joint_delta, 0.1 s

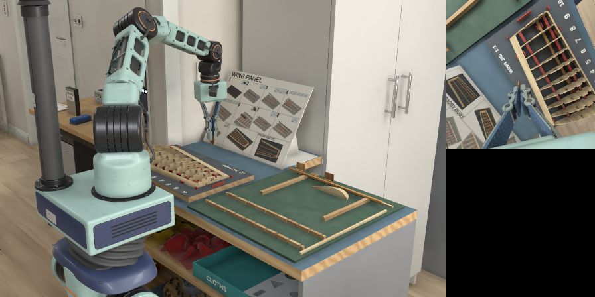R joints -53 55 -41 69 35 67 -61, 566 323 125, 3 0 -100, -95 30 -3, 2. Torso joints 430. Base. Camera -592 -1081 701, 62 72 -33, 76 -65 -1

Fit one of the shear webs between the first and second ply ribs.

R454504498492503509574498 B500500500
